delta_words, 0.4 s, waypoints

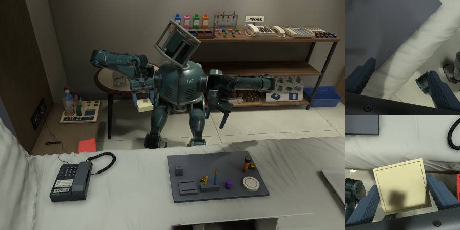R -117 713 1083, 9 96 -25, -93 -1 -36, 74. L 237 759 1006, -20 97 -15, -63 -1 77, 85. Base. Camera 1547, 2 59 81, 100 -4 0

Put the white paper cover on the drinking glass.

R right 0 close 2 L right 93 down 45 near 130 tipnear 1 ccw 25 B500500500
